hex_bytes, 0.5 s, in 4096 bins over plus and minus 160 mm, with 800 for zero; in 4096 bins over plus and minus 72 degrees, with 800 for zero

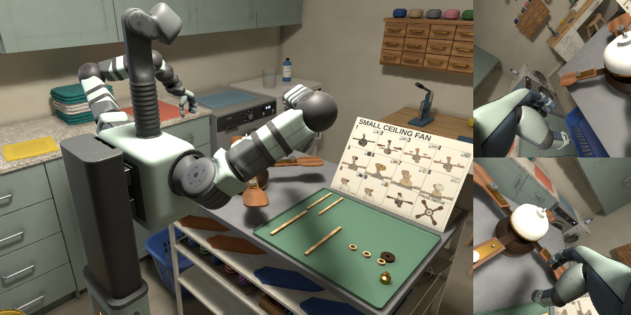R 160 491 1127, 2 100 0, -7 0 100, 50, tips 13 8 105, 20 71 105, 5 70 106, -8 34 55. L -199 430 1368, 0 100 0, -59 0 -81, 48, tips 13 -9 104, 17 -70 106, 4 -70 105, -10 -71 103. Base. Camera 712, -1 42 91, 100 1 0

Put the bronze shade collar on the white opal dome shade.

4703609FB7FB80D7B360D80080080080080080080080080080080080080A8027FD80080080066F800800800800800800800800800800800800800800800
